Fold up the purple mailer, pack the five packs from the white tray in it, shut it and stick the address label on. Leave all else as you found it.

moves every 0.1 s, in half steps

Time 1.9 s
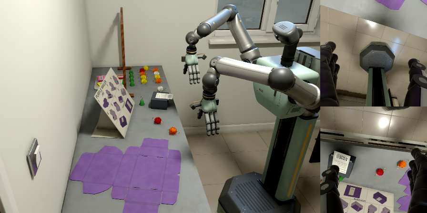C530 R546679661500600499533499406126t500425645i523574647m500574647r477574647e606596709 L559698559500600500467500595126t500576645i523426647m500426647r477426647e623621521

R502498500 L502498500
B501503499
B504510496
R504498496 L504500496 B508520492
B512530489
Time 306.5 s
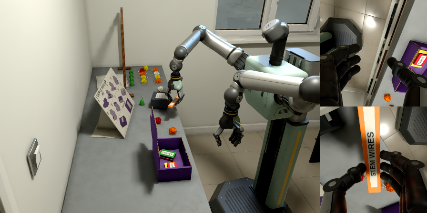C530 R526718652500600500592500462023t500478645i523519647m500519647r477518647e564628714 L578700522500600499404500473049t500534645i523467646m500468646r477468646e635612480

B513560476
B512556477
B511553478
B509548481
B508542483
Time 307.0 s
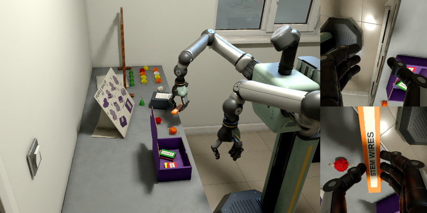C530 R531718633500600500589500454023t500478645i523519647m500519647r477518647e575628691 L572700499500600499402500481049t500534645i523467646m500468646r477468646e626612452

B508538485
B507533487
B505527489
Rt500512496i500492497m500493497 B504519492
B503514494
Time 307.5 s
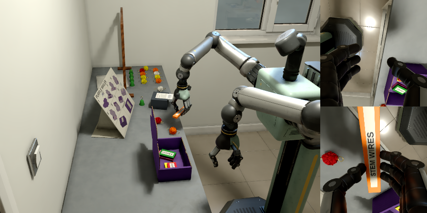C530 R533718623500600500587500451023t500478645i523519646m500518646r477518647e580628678 L569700487500600500401500485049t500534645i523467646m500468646r477468646e620612437

B501508497
hold
hold
hold
hold
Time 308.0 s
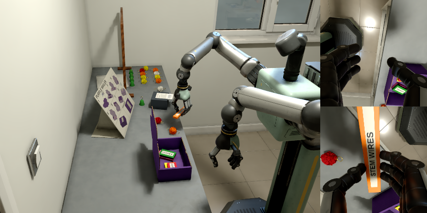C530 R533718623500600500587500450023t500478645i523519646m500518646r477518647e581628676 L569700487500600499401500485049t500534645i523467646m500468646r477468646e619612435

hold
hold
hold
hold
R495496442500484500500
R487494385500468500500
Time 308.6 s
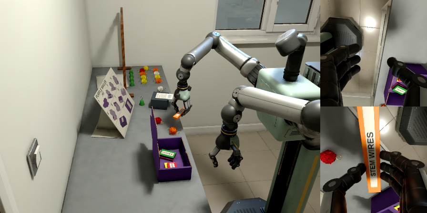C530 R533718619500600499589500454023t500478645i523519646m500518646r477518647e578627673 L569700488500600499401500485049t500534645i523467646m500468646r477468646e619612435

R485494359500464500500e429472395
R484494357500464500500e437476388
R486494361498464501500e444482385
R486494365498466501500e454488382
R487494367498470501500e462494380
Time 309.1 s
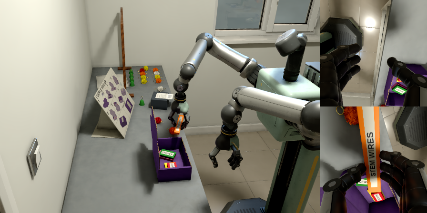C530 R528717581500600500599500486023t500478645i523519646m500518646r477518647e562621643 L568700487500600499401500485049t500534645i523467646m500468646r477468646e619612435

R485494363498470501500e470498373
R486494365498472501500
R486496370498474501500
R484502378498478501500
R478514394498482501500
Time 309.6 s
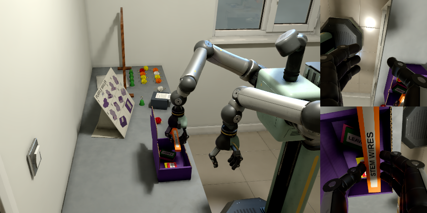C530 R523716545500600500599500511023t500478645i523519646m500518646r477518647e557623609 L569700487500600499401500485049t500534645i523467646m500468646r477468646e619612435

R473538435500490500500
R471562479
R480574501
R494572505
R502554504
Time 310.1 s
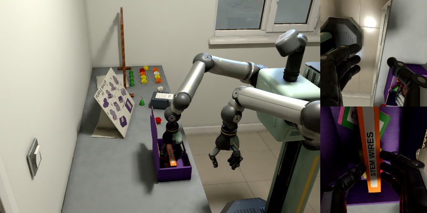C530 R517732536501600501599499516023t500478645i523519646m500518646r477518647e555634596 L568700487500600499401500485049t500534645i523467646m500468646r477468646e619612435

R503534501499500503500
R503516501
hold
hold
hold
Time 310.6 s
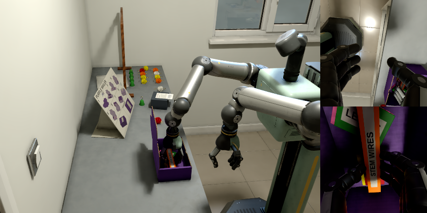C530 R517737536500600500599500516023t500478645i523519646m500518646r477518647e554637596 L569700487500600499401500485049t500534645i523467646m500468646r477468646e619612435

hold
R503496505
hold
hold
R502498504
hold
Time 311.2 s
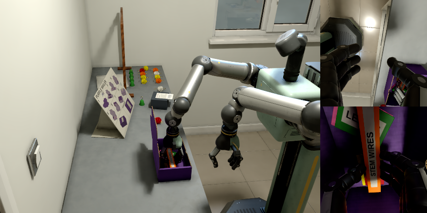C530 R517737537500600500599500516023t500478645i523519646m500518646r477518647e554637597 L569700487500600499401500485049t500534645i523467646m500468646r477468646e619612435

hold
Rt500506498i500496499m500497499r500496499
R501496502t500501500i500499500m500499500r500499500
R501494502t500499500i500501500m500501500r500501500
R504490503
R504476503t500500499i500501500m500501500r500502500e505484497
R504456503t500499500i500501500m500502500e509470500
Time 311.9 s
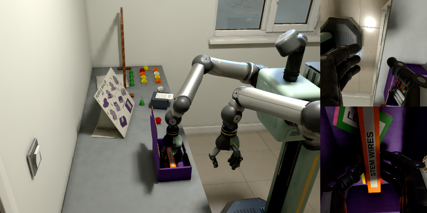C530 R517734537500600500599500516027t500475645i523520647m500520646r477519647e555635597 L568700487500600499401500485049t500534645i523467646m500468646r477468646e619612435

R513422504t500495500i500505500m500505500r500505500
R526398511t500494500i500507500m500507500r500508500
R545408544t500496500m500506500
R560436579i500504500m500504500
R563456603
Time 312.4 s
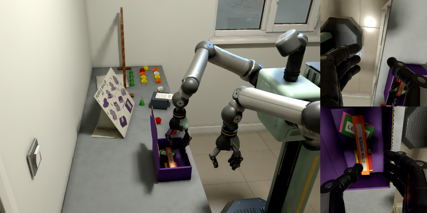C530 R526714545499600500599501516038t500471645i523527647m500527646r477527647e558620611 L569700487500600499401500485049t500534645i523467646m500468646r477468646e619612435

R560466611e520470616
R558472612r500500499e528474614
R558472612e534480613
R558472612
R558472612502502499500e556480606
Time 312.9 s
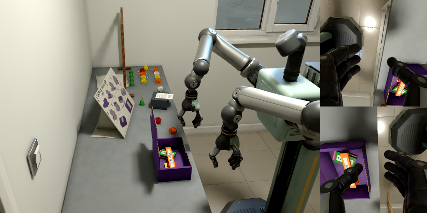C530 R542706575500600500599500516039t500471645i523527647m500527646r477527646e567614643 L569700487500600499401500485049t500534645i523467646m500468646r477468646e619612435

R559472613e569476602
R556474604e565490595
R536484565e539500558
R512496523
hold
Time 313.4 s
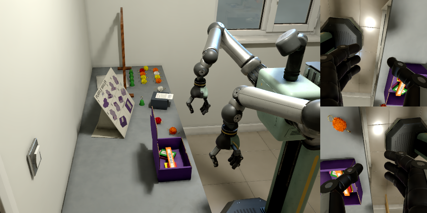C530 R553701596500600500599500515039t500471645i523527647m500527646r477528646e580611663 L569700487500600499401500485049t500534645i523467646m500468646r477468646e619612435

hold
hold
hold
R505498502
hold
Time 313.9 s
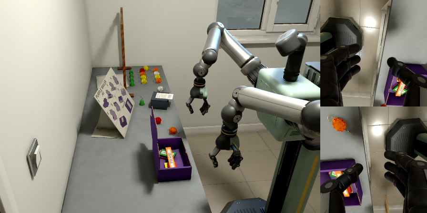C530 R553701595500600500599500515039t500471645i523527647m500527646r477528646e580611662 L569700487500600499401500485049t500534645i523467646m500468646r477468646e619612435

hold
hold
R503496501 L503494501
R503484501e500486500 L503482501e496484502
R503468501e499468498 L503468501e496468502
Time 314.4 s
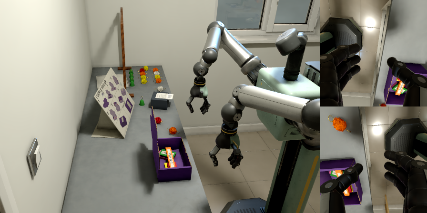C530 R553699595500600500599500515039t500471645i523527647m500527646r477528646e580610662 L569697487500600499401500485049t500534645i523467646m500468646r477468646e619611435

R503454501e499458498 L503454501e496458502
R503448501e502456499 L503448501e499456503
R502452499e500458500 L500452500e498458501
R503458501e497460499 L502458499e496460502
R503458501e499460498 L503458501e496458502
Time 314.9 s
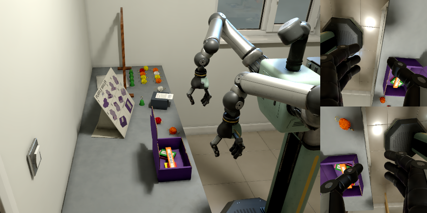C530 R553686595500600500599500515039t500471645i523527647m500527646r477528646e580598663 L568685487500600499401500485049t500534645i523467646m500468646r477468646e619600435

R503458501e499460498 L503458501e496460502
R503460501e497462499 L503460501e496462502
R503466501e495464498 L503466501e496464500
R500478500e493470499 L503478501e493470499
hold
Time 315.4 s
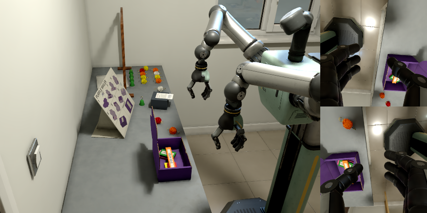C530 R553678595500600500599500515039t500471645i523527647m500527646r477528646e580588662 L569677487500600499401500485049t500534645i523467646m500468646r477468646e619589435

hold
hold
hold
hold
E506501
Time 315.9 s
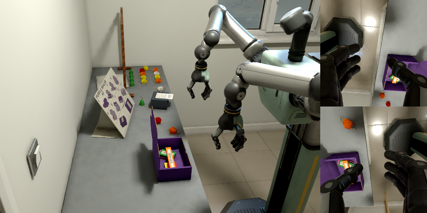C530 R553678595500600500599500515039t500471645i523527647m500527646r477528646e580588662 L569677487500600499401500485049t500534645i523467646m500468646r477468646e619589435

R503498501 E529506
E561513
E592520
E608524
E606524
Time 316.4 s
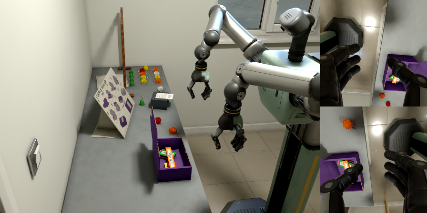C530 R553678595500600500599500515039t500471645i523527647m500527646r477528646e580588662 L569677487500600499401500485049t500534645i523467646m500468646r477468646e619589435

E584519
hold
hold
hold
hold
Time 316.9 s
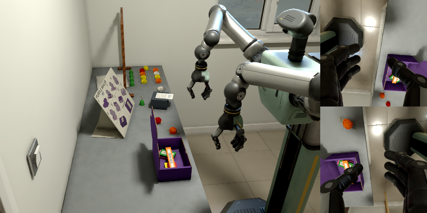C530 R553678595500600500599500515039t500471645i523527647m500527646r477528646e580588662 L569677487500600499401500485049t500534645i523467646m500468646r477468646e619589435

L502498500
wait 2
R456502484499500506500t500503500i500497500m500498500r500498500 L452502513499500506500t500498500i500502500m500502500r500502500
R412504469499500510500t500505500i500495500m500495500r500496500 L403506526499500510500t500494500i500505500m500505500r500506500
R388508464498500512500e462502444 L378510533498500512500t500491500i500509500r500509500e425490560
R386508463496500514500t500501500i500499500m500500501r500501500e464502442 L376510533498500512500t500495500i500504500m500505500r500505500
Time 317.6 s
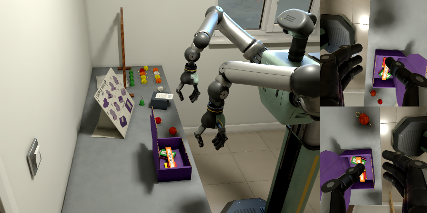C530 R534679589494600499599507515031t500475645i523523647m500524646r477524646e574588655 L548679492494600499401494486039t500529645i523473646m500472646r477474646e608588443

R392506464498502514500t500505499i500498500m500498500r500498500e466504443 L382506532498500514500t500495500i500504500m500505500r500505500
R398504465498502514500t500501500i500499500r500499500e464510440 L388504532498502516500t500496500i500504500m500505500r500503500
R396504463498500516500t500503499r500499500e464516438 L386504532498502516500t500497500i500501500m500501500r500501500
R394508465498500514500t500499500r500498500e465518436 L385508530498500514500t500489497i500506499m500505499r500506499
R401522470498500512500e464526438 L390520522498500512500t500498500i500502500m500502500r500501500
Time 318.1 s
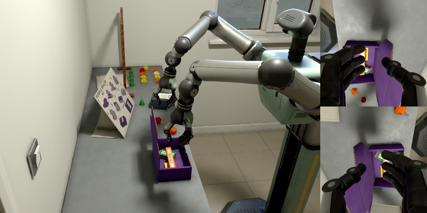C530 R504681579482598497597518514028t500477645i523522647m500522647r477523646e565591638 L516681501483598497402483486027t500522644i523478646m500477646r477478646e591590461

R414536478499500508500t500499500e466536445 L403532516501500510500t500494498i500503499m500504499r500504499
R439548485499500506500e470542459 L430546506t500503502i500499501m500500501r500499501
R467552493e475538474 L458554496499500504500t500503501
R488552498e482534487 L482556495i500499501
R500546500e485530494 L498548500r500499500e482540499
